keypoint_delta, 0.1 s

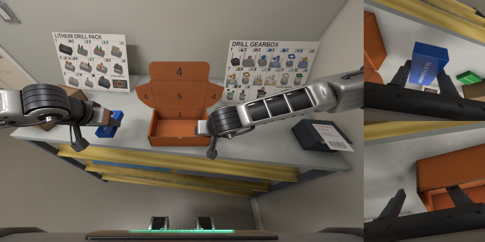R 107 411 285, 0 89 45, -100 0 1, 85. L -269 350 280, 0 89 45, -100 0 1, 54. Base. Head 0 50. Camera 1321, 0 77 64, 100 0 0

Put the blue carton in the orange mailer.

R502482500500500500500500500 L507492500504500501495500501 E500499
